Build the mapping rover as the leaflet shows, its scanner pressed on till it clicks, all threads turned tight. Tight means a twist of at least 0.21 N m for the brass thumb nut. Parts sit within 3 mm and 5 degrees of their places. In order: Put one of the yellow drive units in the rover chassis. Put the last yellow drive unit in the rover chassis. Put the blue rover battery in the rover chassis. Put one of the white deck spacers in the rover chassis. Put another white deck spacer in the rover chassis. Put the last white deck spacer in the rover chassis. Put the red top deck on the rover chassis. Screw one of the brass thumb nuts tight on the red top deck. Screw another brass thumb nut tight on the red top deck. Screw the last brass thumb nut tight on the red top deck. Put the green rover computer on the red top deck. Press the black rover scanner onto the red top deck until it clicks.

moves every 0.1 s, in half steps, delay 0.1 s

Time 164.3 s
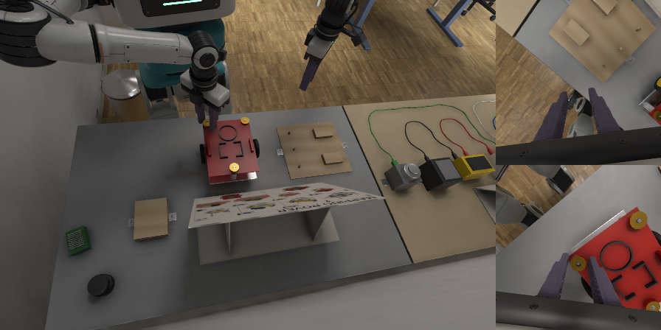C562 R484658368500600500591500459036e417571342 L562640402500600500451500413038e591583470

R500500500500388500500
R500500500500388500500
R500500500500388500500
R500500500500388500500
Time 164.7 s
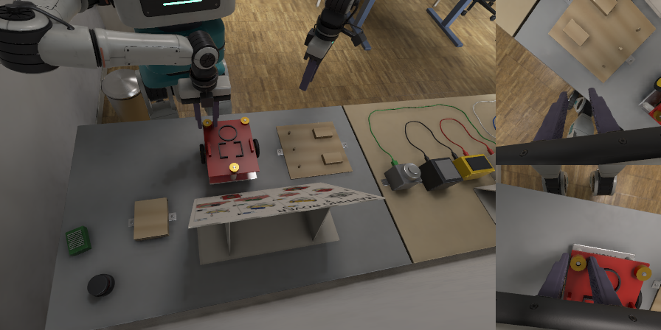C562 R484658368500600500591500542036e416574341 L562640402500600500451500413038e591583470

R500500500500390500500e496506498
R500500500500390500500
R500500500500388500500
R500500500502388499500
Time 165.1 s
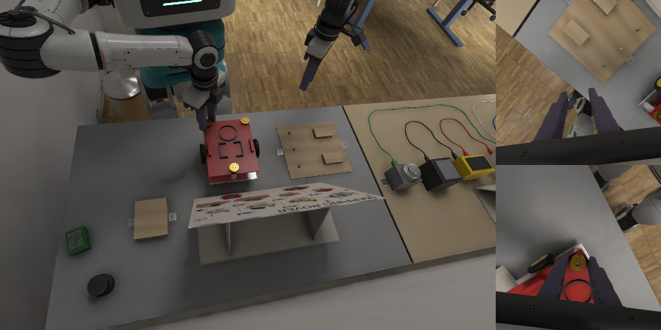C562 R484658368500600500529500596036e416576340 L562640402500600500451500413038e591583470

R500500500502388499500
R499500498499388498500e497504499
R500500500499388498500
R500500500500390500500
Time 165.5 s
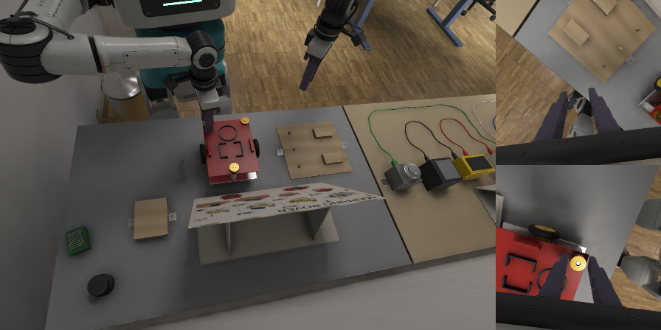C562 R484658368500600500447500585036e415578340 L562640402500600500451500413038e591584470

R500500500500390500500
R500500500500388500500
R500500500498388501500
R500500500498388501500e506500501
